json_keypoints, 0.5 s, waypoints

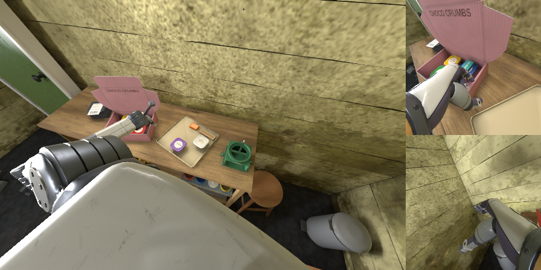R 327 -483 396, 87 32 -36, 44 -84 33, 96, tips 15 -12 123, 21 106 124, 4 106 125, -13 107 122, -28 104 102. L 374 613 119, 42 -5 -91, -7 -100 2, 30, tips 15 -16 124, 15 -78 125, 6 -43 74, -10 -40 66, -22 -39 60. Base. Head 36 54. Camera 109 42 752, 47 34 -81, 58 -81 0
{"right": {"points": [222.0, -521.2, 440.2, 301.4, -434.4, 377.5, 352.6, -531.3, 415.5], "thumb": [14.9, -12.0, 123.1], "index": [21.1, 105.6, 124.2], "middle": [3.9, 106.3, 125.3], "ring": [-12.6, 106.7, 121.6], "little": [-28.1, 104.4, 102.2]}, "left": {"points": [323.6, 619.5, 228.2, 372.0, 588.1, 120.0, 375.7, 638.1, 118.8], "thumb": [14.8, -15.7, 124.4], "index": [14.8, -78.2, 125.1], "middle": [6.4, -43.4, 73.9], "ring": [-10.2, -40.1, 66.0], "little": [-21.6, -39.3, 59.6]}, "base": [0.0, 0.0, 0.000], "head": [0.620, 0.951]}

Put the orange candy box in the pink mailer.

{"right": {"points": [222.2, -521.3, 440.3, 301.5, -434.5, 377.6, 352.8, -531.3, 415.6]}, "left": {"points": [365.0, 565.9, 221.5, 393.8, 511.7, 115.4, 422.1, 553.3, 113.7], "thumb": [14.9, -16.1, 124.5], "index": [14.8, -78.3, 125.2], "middle": [6.4, -43.9, 73.7], "ring": [-10.2, -40.2, 65.3], "little": [-21.4, -39.3, 59.6]}, "base": [0.0, -0.1, 0.000]}
